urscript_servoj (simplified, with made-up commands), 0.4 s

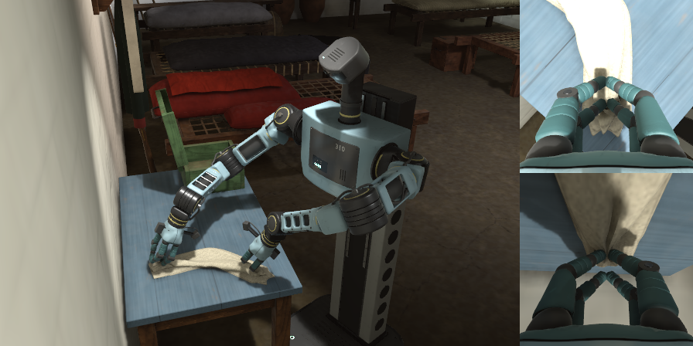R joints 38 36 -42 92 -153 80 141, 600 -262 38, 48 -14 -87, 28 96 0, 1, tips 18 -8 131, 19 10 132, -19 6 132, -19 -7 132. L joints 98 18 -124 112 -114 31 -56, 389 -63 37, 15 -48 -87, -96 -29 0, 0, tips 19 5 131, 19 -6 132, -19 -6 130, -19 7 132. Torso joints 643. Base. Camera 1121 873 1013, -56 -68 -48, -77 64 0
right: servoj([0.6552, 0.6325, -0.7282, 1.5976, -2.6735, 1.3890, 2.4579])
right: rq_move(252)
right: set_thumb([0.018, -0.008, 0.131])
right: set_index([0.019, 0.010, 0.132])
right: set_middle([-0.019, 0.006, 0.132])
right: set_ring([-0.019, -0.007, 0.132])
left: servoj([1.7120, 0.3210, -2.1665, 1.9521, -1.9887, 0.5388, -0.9815])
left: rq_move(255)
left: set_thumb([0.019, 0.005, 0.131])
left: set_index([0.019, -0.006, 0.132])
left: set_middle([-0.019, -0.006, 0.130])
left: set_ring([-0.019, 0.007, 0.132])
set_torso([0.643])
set_base([0.000, 0.000, 0.0000])

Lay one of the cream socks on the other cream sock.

right: servoj([0.6559, 0.6346, -0.7266, 1.5998, -2.6713, 1.3909, 2.4566])
right: rq_move(201)
right: set_thumb([0.018, -0.019, 0.131])
right: set_index([0.019, 0.019, 0.131])
right: set_middle([-0.019, 0.018, 0.131])
right: set_ring([-0.019, -0.018, 0.131])
left: servoj([1.7236, 0.3166, -2.1712, 1.9539, -1.9714, 0.5316, -0.9939])
left: rq_move(211)
left: set_thumb([0.019, 0.017, 0.131])
left: set_index([0.019, -0.017, 0.131])
left: set_middle([-0.019, -0.017, 0.131])
left: set_ring([-0.019, 0.018, 0.131])
